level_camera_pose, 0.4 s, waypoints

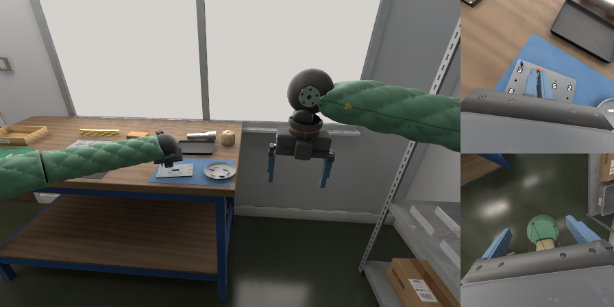R 159 319 464, 0 100 0, 98 0 -19, 110. L -263 511 872, -17 71 68, 97 0 25, 5. Camera 550, 0 47 88, 100 0 0
R540580366500600500598500481110 L434628468483571568597500525005

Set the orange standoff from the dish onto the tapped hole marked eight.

L434629468483571568597500525000
